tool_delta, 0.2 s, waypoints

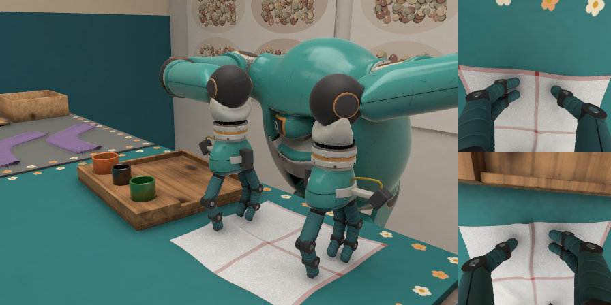R 6 324 688, 2 100 0, 72 -2 69, 50, tips 0 -36 145, 12 31 146, -12 30 147. L 144 324 542, 1 100 1, -72 1 -69, 49, tips 0 35 145, 12 -32 147, -12 -32 147. Base. Camera 341, 0 28 96, 100 0 0

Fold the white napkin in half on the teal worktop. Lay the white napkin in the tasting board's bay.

R490501503499500499487t500507500i500494500m500492500 L511500502501500500486t500493500i500508500m500508500 B500500500
